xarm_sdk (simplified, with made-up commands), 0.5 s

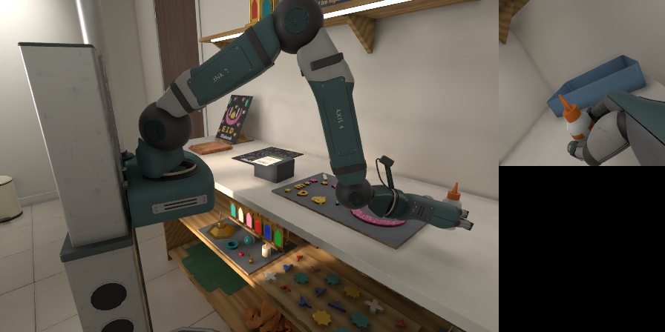R 613 -332 85, 94 7 -33, 8 -100 0, 8, tips 15 32 123, 20 55 125, 4 55 125. Base. Camera -17 -619 379, 39 86 -32, 91 -42 -2
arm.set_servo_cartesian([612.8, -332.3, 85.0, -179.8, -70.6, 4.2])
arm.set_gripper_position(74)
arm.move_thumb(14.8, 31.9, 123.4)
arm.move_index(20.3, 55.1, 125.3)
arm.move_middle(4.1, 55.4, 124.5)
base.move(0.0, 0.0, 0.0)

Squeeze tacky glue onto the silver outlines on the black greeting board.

arm.set_servo_cartesian([612.1, -332.3, 85.0, -179.7, -70.6, 4.2])
arm.set_gripper_position(0)
arm.move_thumb(17.4, 45.1, 119.8)
arm.move_index(20.0, 44.6, 122.0)
arm.move_middle(4.3, 53.6, 123.6)
base.move(0.4, 0.0, -11.4)
